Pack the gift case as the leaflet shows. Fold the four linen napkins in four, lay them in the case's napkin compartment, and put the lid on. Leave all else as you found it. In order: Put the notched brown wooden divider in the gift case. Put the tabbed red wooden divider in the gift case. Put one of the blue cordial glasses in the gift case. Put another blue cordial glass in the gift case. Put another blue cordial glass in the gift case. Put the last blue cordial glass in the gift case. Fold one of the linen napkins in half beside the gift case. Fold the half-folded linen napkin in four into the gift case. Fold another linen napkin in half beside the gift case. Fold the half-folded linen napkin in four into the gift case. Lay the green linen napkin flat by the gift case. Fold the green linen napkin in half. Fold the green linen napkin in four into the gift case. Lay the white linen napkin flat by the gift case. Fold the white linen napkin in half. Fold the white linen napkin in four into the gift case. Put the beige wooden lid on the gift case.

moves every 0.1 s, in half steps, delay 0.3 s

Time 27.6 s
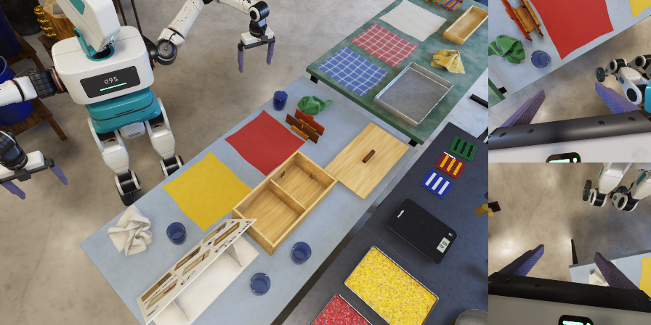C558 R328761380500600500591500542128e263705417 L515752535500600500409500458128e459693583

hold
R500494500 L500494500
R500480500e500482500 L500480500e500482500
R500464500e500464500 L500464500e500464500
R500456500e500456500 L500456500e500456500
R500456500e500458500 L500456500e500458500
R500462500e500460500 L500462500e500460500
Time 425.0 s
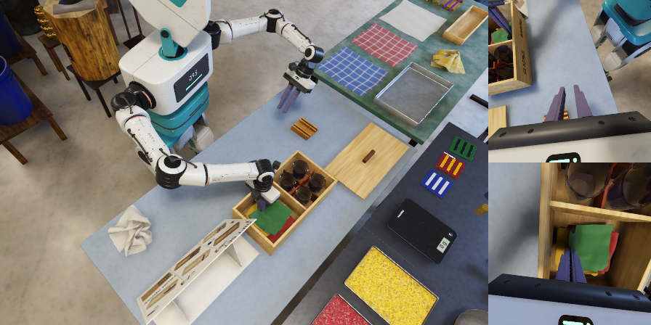C558 R521797381504600495570494429012e447711371 L545769486462587468435500576022e534719573

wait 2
R498492502
R494484505500498500500
R493472507
R493464509502500502500
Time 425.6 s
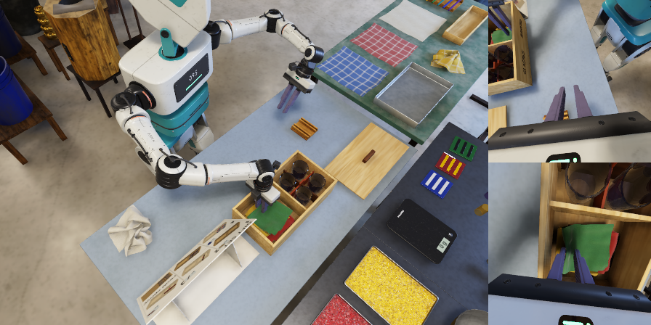C558 R521797381504600495570494429022e446711371 L545769486462587468435500576022e534719573

R495456507
R496456502502500502500
R498456500502500504500
R500456500502500504500
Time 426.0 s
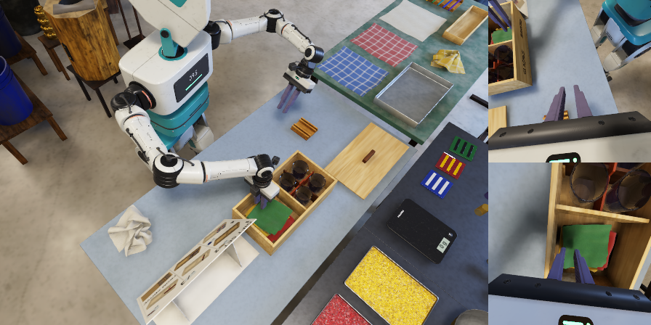C558 R519789383504600496570494429022e445707370 L545769486462587468435500576022e534719573

R500456502
R500458500502500502500
R500462498
R500466500502500502500
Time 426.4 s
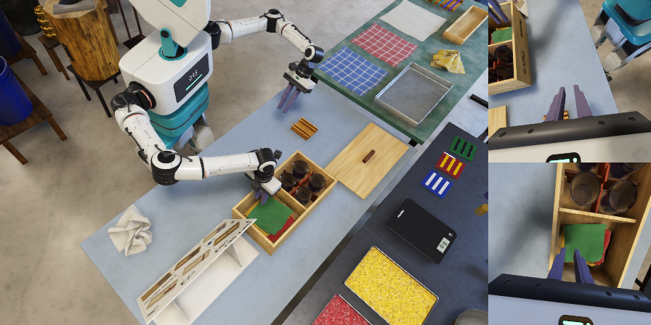C558 R519780383502600498571497429022e445703370 L545769486462587468435500576022e534719573

R500474500502500502500
R500484500
R500492500
hold
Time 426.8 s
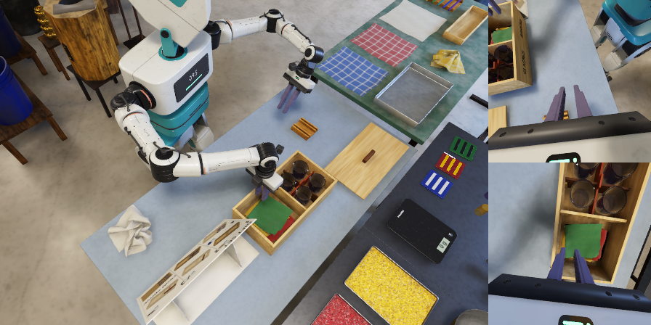C558 R519772383501600499571499429022e445701371 L545769486462587468435500576022e534719573

hold
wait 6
R485496508500502502512
R465492516500504502500e472486487
R448488523500506500500e456482478
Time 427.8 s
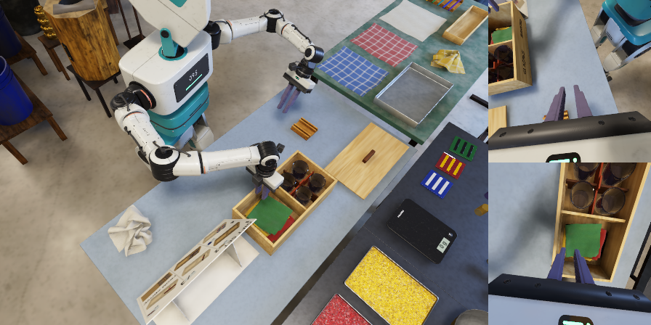C558 R519771383501600500571499429022e445700371 L545769486462587468435500576022e534719573

R434488527502508500500e449486475
R422488522502510502500e441488474
R413490515502512502500
R408492502500514502500
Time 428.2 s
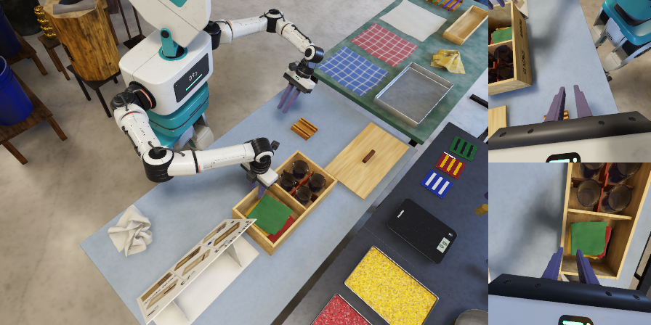C558 R511769387501600499568499427034e436697367 L545769486462587468435500576022e534719573

R406494490500514502500
R406496482502514502500
R405498480502516502500
R403498480500516502500
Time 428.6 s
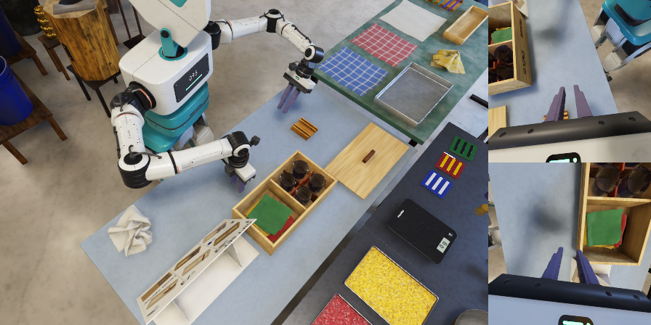C558 R492767388500600499561499421034e419696361 L545769486462587468435500576022e534719573

R403498480500516502500
R405498478500516502500
R407500475500514502500
R409502473500514502500
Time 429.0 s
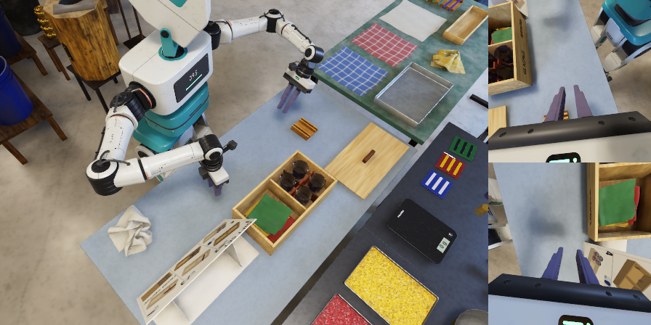C558 R471767384501600500552500414034e397700358 L545769486462587468435500576022e534719573

R408504469500516502500
R410506465500516502500
R414510463500516502500
R413512461500516502500
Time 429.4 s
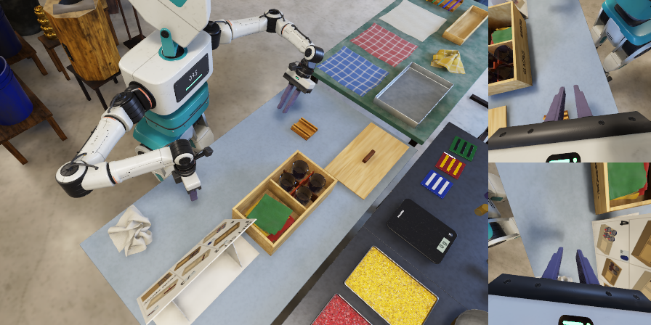C558 R451767379500600500541500409034e375708362 L545769486462587468435500576022e534719573

R415514457500516502500e425548552
R415514457500516502500e435548553
R415514457498516502500
R415514457498518502500e446524558
